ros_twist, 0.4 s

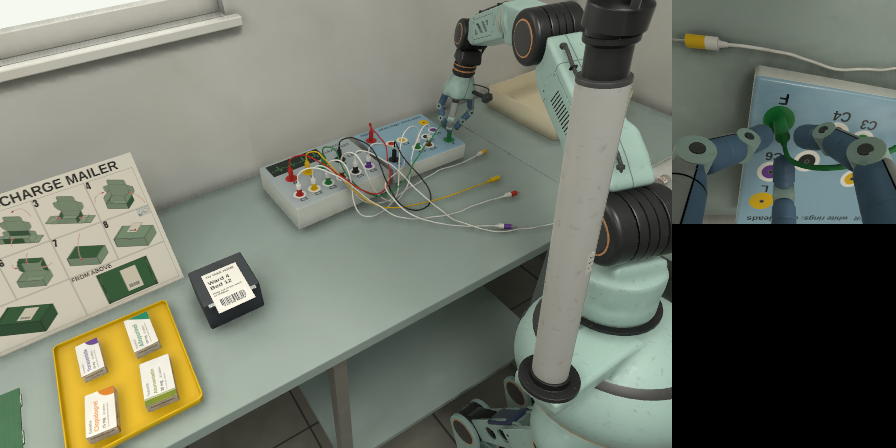R 591 -192 101, 3 13 -99, 35 93 13, 19, tips 0 -18 147, 15 9 146, -15 9 146. Base. Camera -297 667 785, 67 -35 -65, -51 -86 -6

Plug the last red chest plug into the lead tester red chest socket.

twist: {linear: {x: 0.000, y: 0.000, z: 0.021}, angular: {x: -0.02, y: 0.01, z: 0.00}}
gripper: {position: 0.024}
thumb: {thumb_x: 0.000, thumb_y: 0.000, thumb_z: 0.000}
index: {index_x: 0.000, index_y: 0.000, index_z: 0.000}
middle: {middle_x: 0.000, middle_y: 0.000, middle_z: 0.000}
cmd_vel: {linear: {x: 0.000, y: 0.000}, angular: {z: 0.000}}
